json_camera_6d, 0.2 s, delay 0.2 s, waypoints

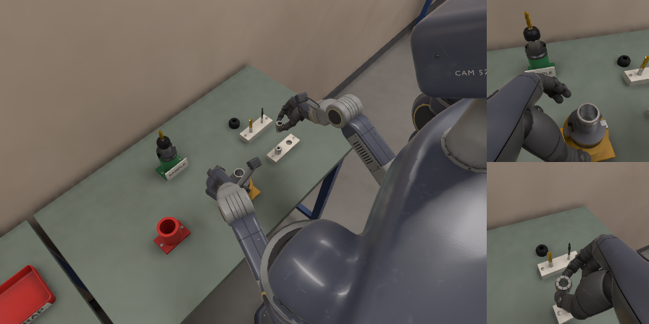R 113 -118 1023, -55 50 66, -6 -82 57, 10, tips 14 29 124, 15 63 125, 7 45 63, -10 43 56, -22 42 51. L -29 55 973, 34 12 93, 80 49 -35, 81, tips 15 2 124, 23 -95 126, 6 -94 126, -10 -41 62, -22 -40 56. Base. Camera 962, -1 -57 -82
{"right": {"position": [0.113, -0.118, 1.023], "rotation": [-0.831, -0.272, -0.485, -0.064, -0.820, 0.569], "gripper": 0.010, "thumb": [0.014, 0.029, 0.124], "index": [0.015, 0.063, 0.125], "middle": [0.007, 0.045, 0.063], "ring": [-0.010, 0.043, 0.056], "little": [-0.022, 0.042, 0.051]}, "left": {"position": [-0.029, 0.055, 0.973], "rotation": [0.499, -0.864, -0.071, 0.799, 0.490, -0.350], "gripper": 0.081, "thumb": [0.015, 0.002, 0.124], "index": [0.023, -0.095, 0.126], "middle": [0.006, -0.094, 0.126], "ring": [-0.010, -0.041, 0.062], "little": [-0.022, -0.040, 0.056]}, "base": [0.000, 0.000, 0.000]}

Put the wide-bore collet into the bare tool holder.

{"right": {"position": [0.073, -0.082, 0.987], "rotation": [-0.807, -0.154, -0.571, -0.244, -0.793, 0.558], "gripper": 0.000, "thumb": [0.016, 0.043, 0.120], "index": [0.017, 0.050, 0.121], "middle": [0.007, 0.045, 0.063], "ring": [-0.010, 0.044, 0.055], "little": [-0.022, 0.042, 0.051]}, "left": {"position": [-0.069, 0.071, 0.926], "rotation": [0.596, -0.792, -0.130, 0.687, 0.587, -0.428], "gripper": 0.081, "thumb": [0.015, 0.001, 0.124], "index": [0.023, -0.095, 0.125], "middle": [0.006, -0.094, 0.126], "ring": [-0.010, -0.041, 0.065], "little": [-0.022, -0.040, 0.058]}, "base": [0.000, 0.000, 0.000]}
